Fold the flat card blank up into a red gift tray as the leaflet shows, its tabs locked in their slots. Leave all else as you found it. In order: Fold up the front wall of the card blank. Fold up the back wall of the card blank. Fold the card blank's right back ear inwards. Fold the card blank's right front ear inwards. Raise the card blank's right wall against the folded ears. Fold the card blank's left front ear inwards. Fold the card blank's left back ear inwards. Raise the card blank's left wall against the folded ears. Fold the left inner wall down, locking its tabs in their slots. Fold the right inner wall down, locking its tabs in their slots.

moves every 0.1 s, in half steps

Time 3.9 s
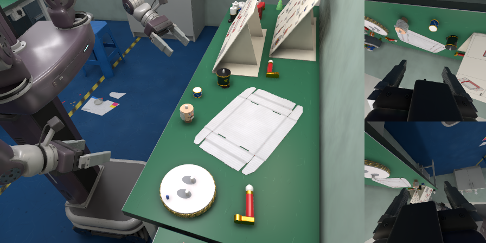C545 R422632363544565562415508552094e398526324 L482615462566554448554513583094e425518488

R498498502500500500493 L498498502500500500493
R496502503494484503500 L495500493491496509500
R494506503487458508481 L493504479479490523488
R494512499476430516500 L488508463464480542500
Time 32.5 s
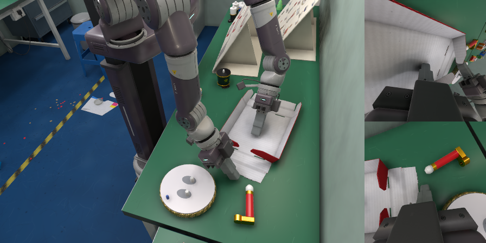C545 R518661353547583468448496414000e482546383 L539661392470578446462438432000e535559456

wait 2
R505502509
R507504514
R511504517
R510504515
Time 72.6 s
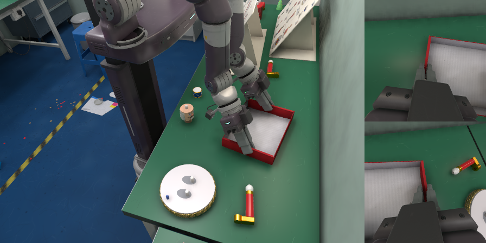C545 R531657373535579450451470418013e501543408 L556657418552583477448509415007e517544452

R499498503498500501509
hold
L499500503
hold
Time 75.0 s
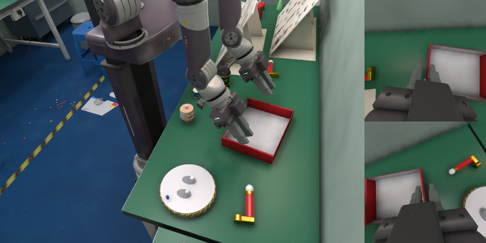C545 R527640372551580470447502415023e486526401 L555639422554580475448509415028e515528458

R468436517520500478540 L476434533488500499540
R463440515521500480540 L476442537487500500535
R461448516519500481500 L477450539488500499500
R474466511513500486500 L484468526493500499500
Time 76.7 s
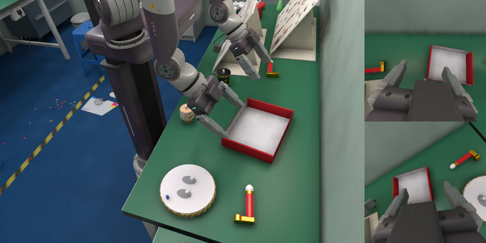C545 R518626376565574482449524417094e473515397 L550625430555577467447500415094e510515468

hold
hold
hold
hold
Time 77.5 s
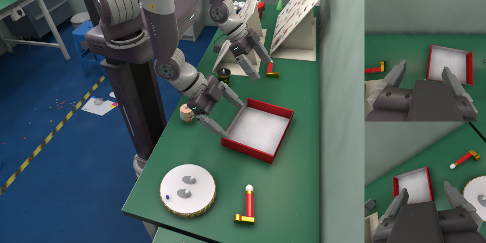C545 R518626376565574482449524417094e473515397 L550625430555577467447500415094e510515468

done
